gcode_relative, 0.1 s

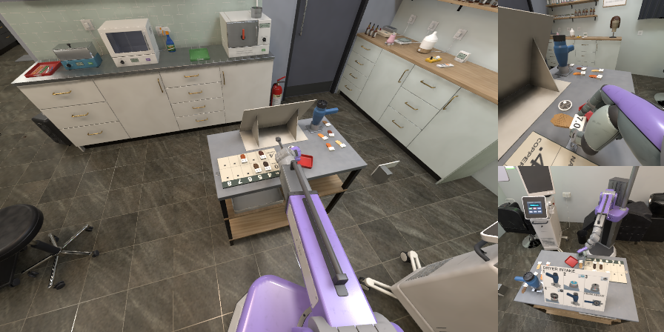R 776 240 77, 48 39 -78, 63 -77 0, 7, tips 15 28 121, 15 68 123, 7 32 70, -8 29 65, -17 31 57. Base. Head 20 50. Camera 29 198 818, 60 22 -77, 34 -94 0

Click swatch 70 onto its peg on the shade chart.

G91 G1 X-15.9 Y17.8 Z0.1 A0.1 B0.0 C-0.3 S0.0
